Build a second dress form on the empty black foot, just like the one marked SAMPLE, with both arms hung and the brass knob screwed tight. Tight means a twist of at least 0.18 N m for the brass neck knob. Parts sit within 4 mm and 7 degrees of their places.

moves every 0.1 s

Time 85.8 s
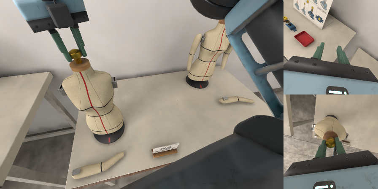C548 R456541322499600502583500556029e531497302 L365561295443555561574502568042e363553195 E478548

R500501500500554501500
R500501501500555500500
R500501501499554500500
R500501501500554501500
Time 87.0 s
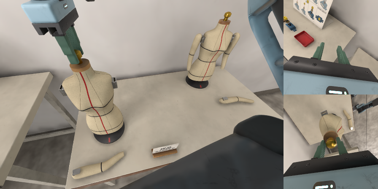C548 R456542323500600502506502400039e529489294 L365561295443555561574502568042e363553195 E478548

hold
hold
R500499500500500500500
hold
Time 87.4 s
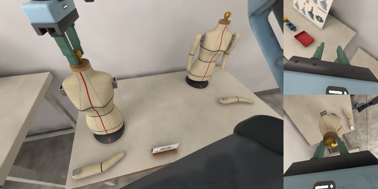C548 R456542322500600502504502400038e529489294 L365561295443555561574502568042e363553195 E478548

R500500500
hold
hold
R500500500500488500500
R500500500500473500500
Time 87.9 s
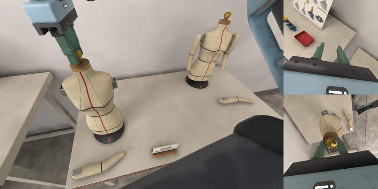C548 R456542322500600502516502401037e529489295 L365561295443555561574502568042e363553195 E478548

R501500500500460499500
R500500500500451499500
R500500500500446499500
R500500500500445499500
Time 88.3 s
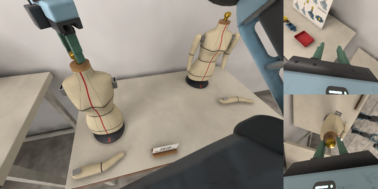C548 R457542323500600501578501438037e530492299 L365561295443555561574502568042e363553195 E478548

R500500500500446499500
R500500500500445499500
R500500500500445499500
R500501500500445499500e500506504
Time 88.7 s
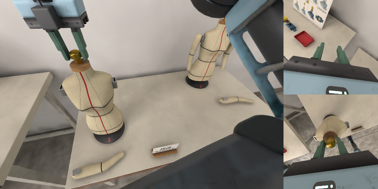C548 R457542322500600501599499514037e530497302 L365561295443555561574502568042e363553195 E478548

R500500501500445499500
R500500500500445499500
R500500500500445499500
R500500500500445499500
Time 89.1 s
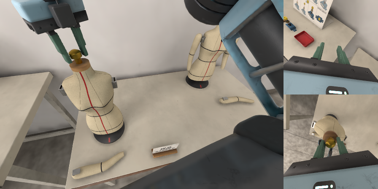C548 R457542322501600502558498582037e530500304 L365561295443555561574502568042e363553195 E478548

R500500500500445499500
R500500500500445499500
R500500500500446499500
R499500500500446499500e500504502
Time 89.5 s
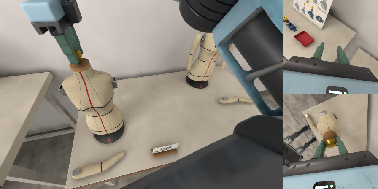C548 R457542323501600502481498598037e530503306 L365561295443555561574502568042e363553195 E478548

R499500500500445499500
R500500500500445499500
R500501500500445499500
R500500500500445499500
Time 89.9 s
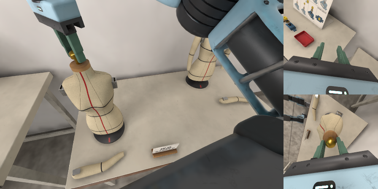C548 R456542323500600502415499553037e530506308 L365561295443555561574502568042e363553195 E478548

R500500500500445499500
R500500500500446499500
R500500500500445499500
R500500500500445499500
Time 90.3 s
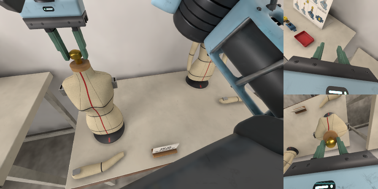C548 R456542323500600502403500475037e529509309 L365561295443555561574502568042e363553195 E478548

R500500500500446499500e498503501
R500500500500447499500
R500500500500455499500
R500500500500466499488
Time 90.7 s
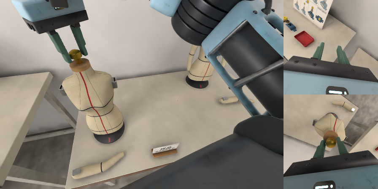C548 R457542323500600501443501418037e529510309 L365561295443555561574502568042e363553195 E478548

R500500500500480500500
hold
R500500500501499500500
hold
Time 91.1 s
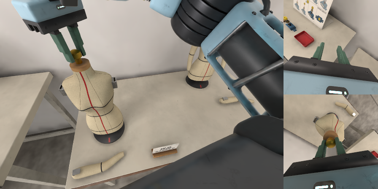C548 R456542322499600502453501412029e529511310 L365561295443555561574502568042e363553195 E478548

hold
hold
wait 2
R500500500500512500500
R500500500499526500500
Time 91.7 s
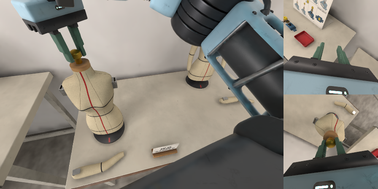C548 R456542322500600502443501418029e529511310 L365561295443555561574502568042e363553195 E478548

R500500500499540501500e503488496
R500500500500550501500
R500500500500554501500e503490496
R500501500500554501500
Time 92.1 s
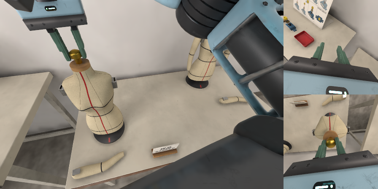C548 R456542322500600502403500477029e530506308 L365561295443555561574502568042e363553195 E478548

R500501500500555502500
R500501500499555502500e503492497
R500501501499555502500
R500501501500555501500
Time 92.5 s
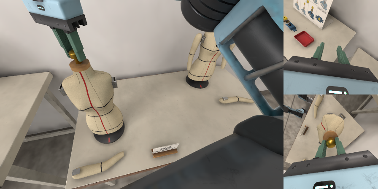C548 R456541322499600502416498555029e531503306 L365561295443555561574502568042e363553195 E478548

R500501500500555501500
R500501500500555501500
R500501501500553501500
R500501501500553501500
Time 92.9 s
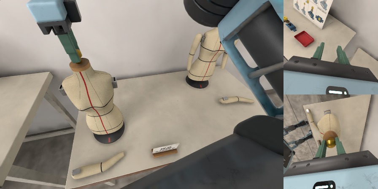C548 R456541322500600502471498596029e531501305 L365561295443555561574502568042e363553195 E478548

R500501500500554501500
R500501500500554501500
R500501500500555501500
R500501500500555501500
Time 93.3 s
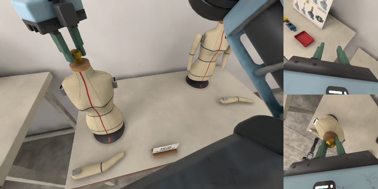C548 R456541322500600502558498582029e531498303 L365561295443555561574502568042e363553195 E478548

R500501500500555501500
R500501501500555501500e500490492
R500501500500555501500
R500501500500555501500
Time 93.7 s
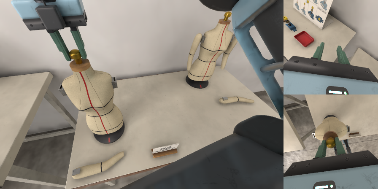C548 R456542322500600502599500514029e530494300 L365561295443555561574502568042e363553195 E478548

R500501500500555501500
R500501500500555501500
R500501500500555502500
R500501501500555502500e499490490
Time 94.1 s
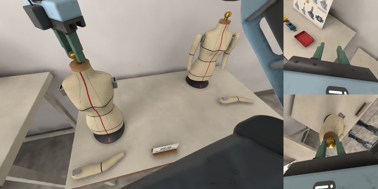C548 R456542322500600502578502438029e530491297 L365561295443555561574502568042e363553195 E478548

R500501501499554501500
R500501500499554501500
R500501500500545501500e500497497
R501501501500535501510e502501503
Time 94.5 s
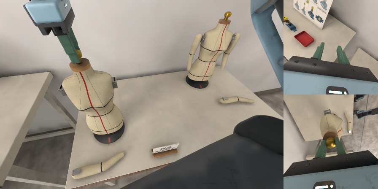C548 R456542322500600502524502403029e529488294 L365561295443555561574502568042e363553195 E478548

R501501501500521500508
R500501500500509500500
hold
R500499500
hold
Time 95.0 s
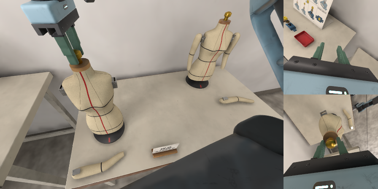C548 R456542322500600502505502400037e529488294 L365561295443555561574502568042e363553195 E478548

hold
hold
hold
R500500500500488500500
R500500500500474499500
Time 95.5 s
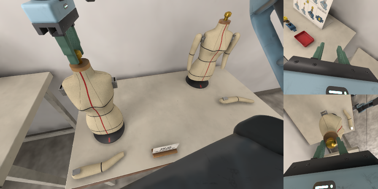C548 R457542323499600502511502401037e529489295 L365561295443555561574502568042e363553195 E478548

R500500500500460499500
R499500500500451499500
R500501500500447499500
R500500500500446499500
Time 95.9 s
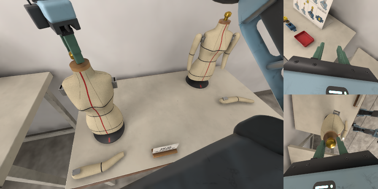C548 R456542323500600501571501430037e530492298 L365561295443555561574502568042e363553195 E478548

R500500500500446499500
R500500500501445500500
R500500500501445500500
R500500500500446499500
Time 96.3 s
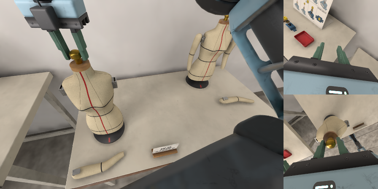C548 R457542322499600502600501504037e531496302 L365561295443555561574502568042e363553195 E478548

R500500500500446499500e499506504
R500500500500446499500
R500500499501446499500
R500500500501446499500
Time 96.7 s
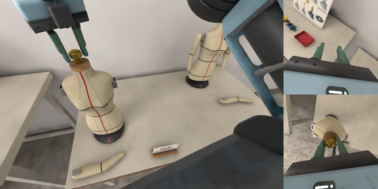C548 R457542322500600502567499574037e531499304 L365561295443555561574502568042e363553195 E478548

R500500500500446499500
R500500500500446499500
R500501500500445499500
R500500500500446499500
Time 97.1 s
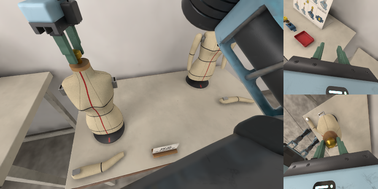C548 R457542322500600502492498600037e531503306 L365561295443555561574502568042e363553195 E478548

R500500500500446499500e499504502
R500500500501445499500
R500500500501446499500
R500500500500446499500
